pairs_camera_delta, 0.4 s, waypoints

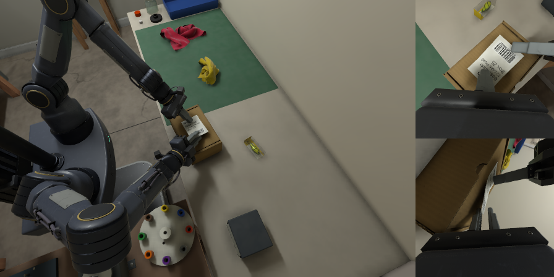R -43 -10 812, 50 -57 65, -29 -82 -50, 14. L -78 -80 866, 57 56 59, -38 82 -42, 0. Base. Camera 820, -4 -47 -88

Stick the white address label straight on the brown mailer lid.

R: position x=-24 y=+21 z=-46 grip=+40 | L: position x=+2 y=+2 z=-5 rotation rx=+0.1 ry=-0.3 rz=+0.1 | base forward=+0 left=+0 turn_left=+0.0
